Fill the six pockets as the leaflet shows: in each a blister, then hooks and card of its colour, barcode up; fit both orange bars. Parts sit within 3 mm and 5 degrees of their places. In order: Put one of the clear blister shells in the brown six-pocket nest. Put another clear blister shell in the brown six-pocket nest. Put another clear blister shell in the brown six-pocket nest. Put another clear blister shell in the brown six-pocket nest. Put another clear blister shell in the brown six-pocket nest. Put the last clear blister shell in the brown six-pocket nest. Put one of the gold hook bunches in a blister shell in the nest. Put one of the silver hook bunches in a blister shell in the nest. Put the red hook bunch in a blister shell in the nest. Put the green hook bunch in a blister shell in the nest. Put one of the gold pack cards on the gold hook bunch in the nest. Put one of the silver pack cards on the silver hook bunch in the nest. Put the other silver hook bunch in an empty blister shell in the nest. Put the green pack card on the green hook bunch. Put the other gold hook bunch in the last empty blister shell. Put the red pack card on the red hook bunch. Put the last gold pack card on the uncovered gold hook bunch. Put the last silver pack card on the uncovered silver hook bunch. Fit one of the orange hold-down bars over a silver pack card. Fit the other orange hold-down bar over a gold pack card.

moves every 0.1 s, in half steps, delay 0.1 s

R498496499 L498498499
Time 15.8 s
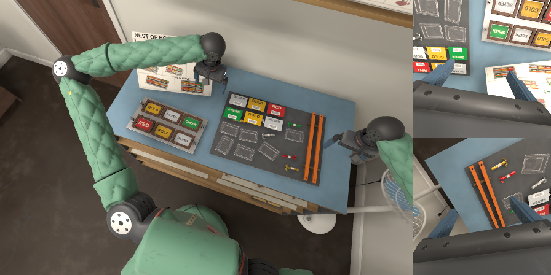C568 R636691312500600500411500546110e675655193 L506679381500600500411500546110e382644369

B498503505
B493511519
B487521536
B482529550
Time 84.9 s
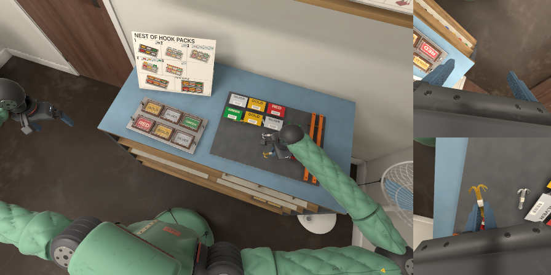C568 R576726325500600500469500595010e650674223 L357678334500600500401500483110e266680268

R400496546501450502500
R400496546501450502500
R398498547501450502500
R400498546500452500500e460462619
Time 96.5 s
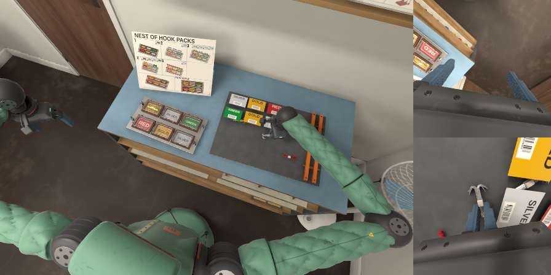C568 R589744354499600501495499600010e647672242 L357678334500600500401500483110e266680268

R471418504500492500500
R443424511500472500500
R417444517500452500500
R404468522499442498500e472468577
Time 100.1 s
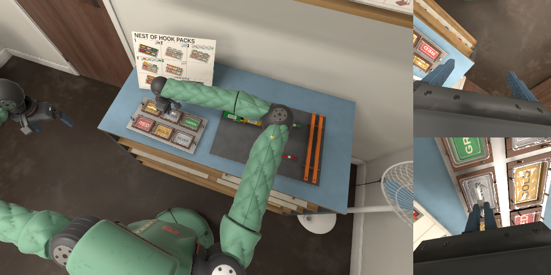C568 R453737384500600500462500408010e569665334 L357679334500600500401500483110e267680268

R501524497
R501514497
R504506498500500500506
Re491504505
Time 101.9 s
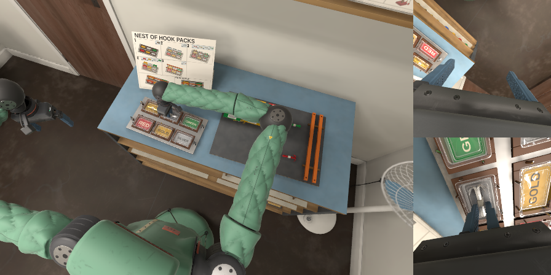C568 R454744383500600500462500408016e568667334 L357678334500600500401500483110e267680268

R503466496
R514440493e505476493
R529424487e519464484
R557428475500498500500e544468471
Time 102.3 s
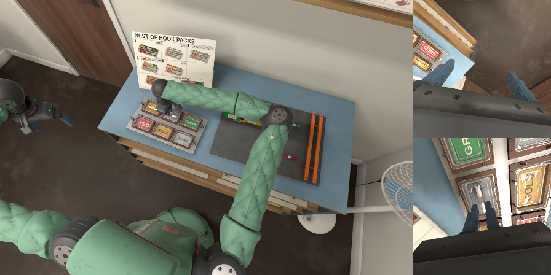C568 R455737383500600500462501408016e570664333 L357679334500600500401500483110e267680268

R580450464500496500508e564484463
R599470461e579494453
R600484458500498500500e580502450
R600494458497496499500e579510449
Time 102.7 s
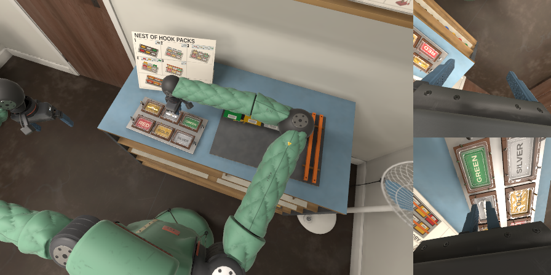C568 R473726376500600501463501407024e590658321 L357678334500600500401500483110e267680268

R600496458e577510445
R604498456499496498500e580510437
R603498456e578514433
R600498458500496500500e575514431
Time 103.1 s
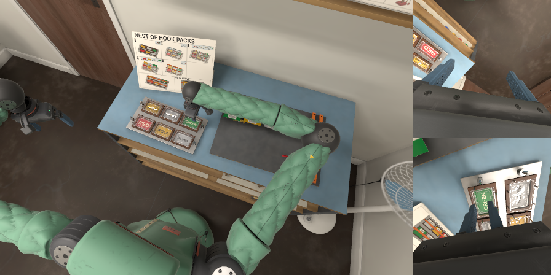C568 R492726369501600500466501406024e604659310 L357679334500600500401500483110e266680268

R602498457e571516428
R602496457500498500500e568514423
R602498457500496500500
R600498458
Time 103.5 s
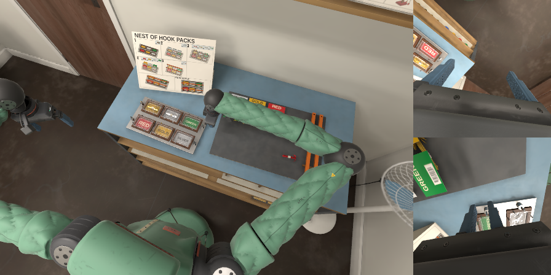C568 R514726360500600501468501405024e621661293 L357678334500600500401500483110e266680268

R604498458499498498500
R600498458499496498500e551516416
R603498459e549514410
R600496458498496501500e544520410
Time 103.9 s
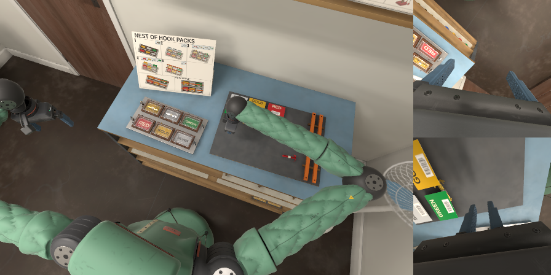C568 R535726352500600501470501405024e634666273 L357678334500600500401500483110e266680268

R602498457e542526407
R602498457500498500500e533528411
R600498458499496498500e533528409
R603498456499496498500e527526408
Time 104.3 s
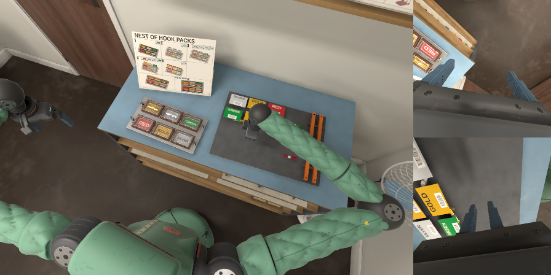C568 R560726342500600500473500404024e646672246 L357678334500600500401500483110e266680268

R602498457500496500500e520522411
R603498456
R602500457500498500500
R600506458499496498500
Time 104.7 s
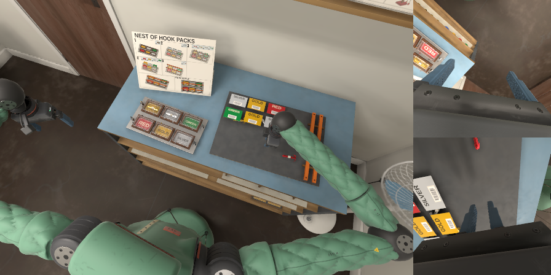C568 R579725335500600500475500403024e650677230 L357678334500600500401500483110e266680268

R599510461
R589520464502498499500
R578532467
R549536477499498498500
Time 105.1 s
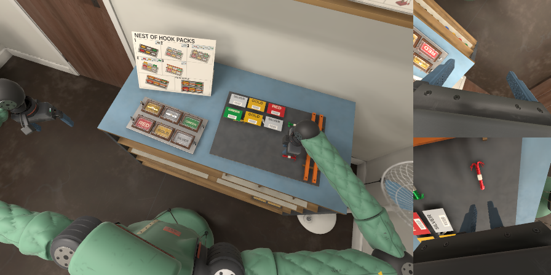C568 R600728327500600500477500403024e652684212 L357678334500600500401500483110e266680268

R524530490
R505516497
hold
hold
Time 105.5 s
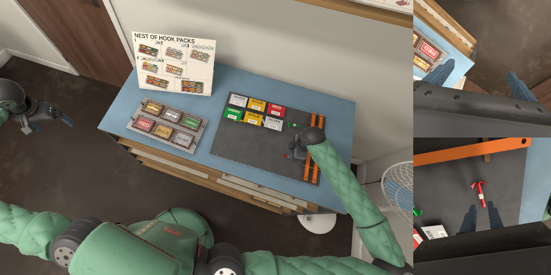C568 R607735324500600500478500402024e652686206 L357678334500600500401500483110e266680268

hold
hold
hold
hold
R498498501
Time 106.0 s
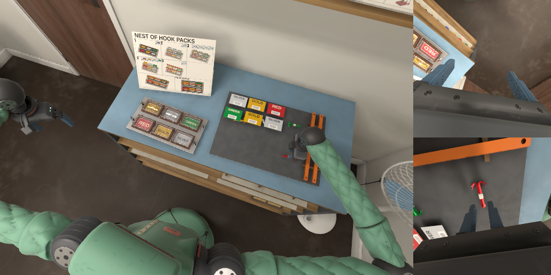C568 R607735324501600500478500402024e652686206 L357678334500600500401500483110e266680268

hold
hold
hold
R499508498
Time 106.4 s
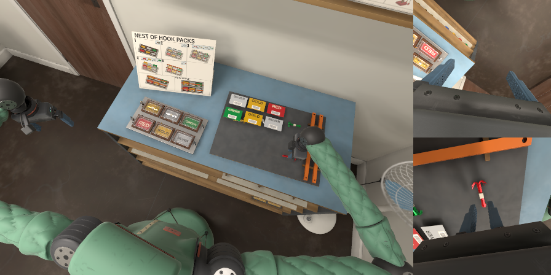C568 R606735324501600500478500402024e652686207 L357678334500600500401500483110e266680268

R499520498
R499530498
R499534498501500502500
R499532498
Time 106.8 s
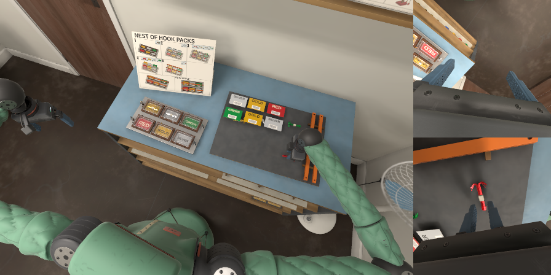C568 R606740324501600500478500402024e652687207 L357678334500600500401500483110e266680268

R499524498
R499514498
R499508498
hold
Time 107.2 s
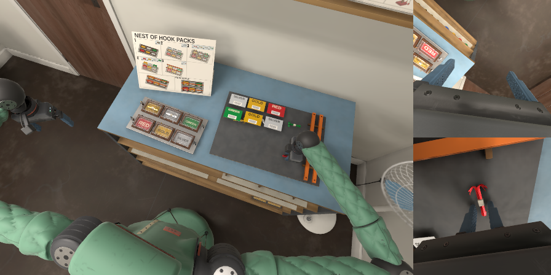C568 R606745324500600500478500402024e652688206 L357678334500600500401500483110e266680268

hold
R499496498500500500485
hold
hold
hold
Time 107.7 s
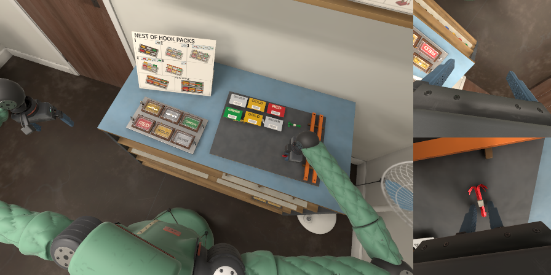C568 R606746324500600500478500402010e652688206 L357678334500600500401500483110e266680268

hold
hold
R499482498
R497464499
R487436502
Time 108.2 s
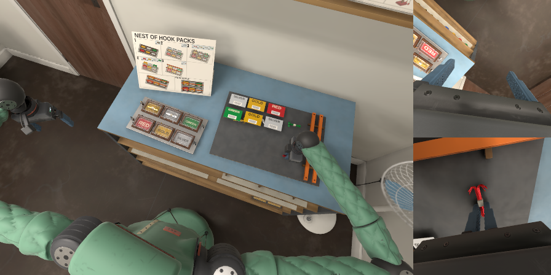C568 R606744324500600500478500402010e652687206 L357678334500600500401500483110e266680268

R471420506e500478527
R442422514500502500500e499468547
R416440520
R400464524500502500500
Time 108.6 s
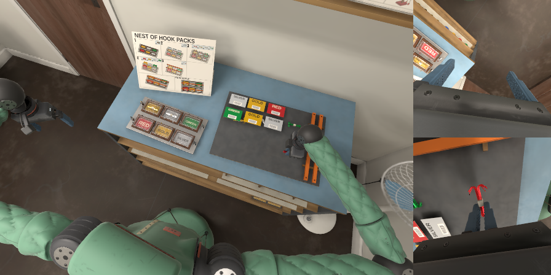C568 R600730326500600501477500403010e652683211 L357678334500600500401500483110e266680268

R392482526500504500500
R390494527
R392496526500502500500e484468600
R392498526500502500500e480466602
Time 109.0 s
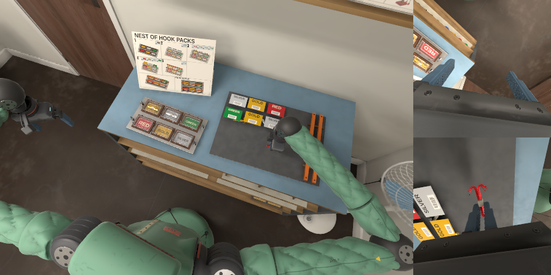C568 R575726332501600500475501403010e649676234 L357678334500600500401500483110e266680268

R392498526501504502500e474466603
R392498526
R392496526501502502500
R390496527500502500500
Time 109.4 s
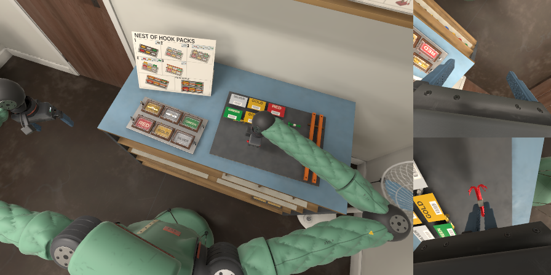C568 R551726338501600500473501404010e643670255 L357678334500600500401500483110e266680268

R392498526500504500500e454472609
R392498526e445472609
R392498526501502502500e440476607
R394498525501504502500e434484605
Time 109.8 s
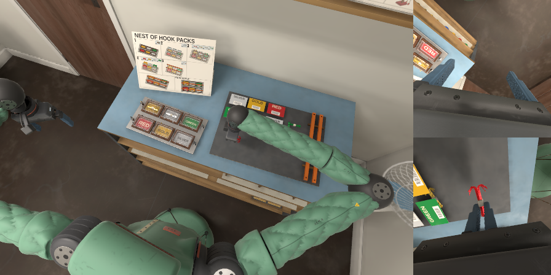C568 R530726343501600500471501404010e634665273 L357678334500600500401500483110e266680268

R394498525e429486603
R392498526501502502500e423482600
R394496525501502502500
R394496525501504502500
